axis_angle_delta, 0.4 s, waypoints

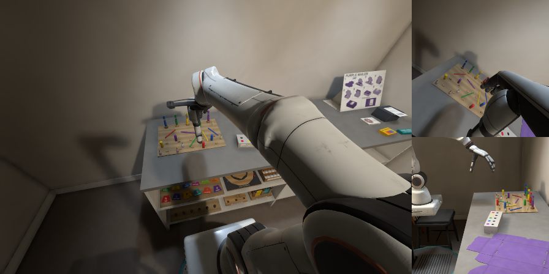R 542 55 1078, 0 0 -100, 100 0 0, 136, tips 21 -15 175, 30 148 177, 6 149 178, -18 150 173, -40 147 146. Base. Camera 21 137 1519, 70 -17 -69, -24 -97 0

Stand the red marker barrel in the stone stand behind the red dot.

position: 0.0 0.0 0.1; gripper: 11.9; index: -0.6 0.0 0.0; middle: 0.1 -6.3 -2.1; ring: 0.1 -5.9 -0.9; little: 0.2 -3.1 0.9
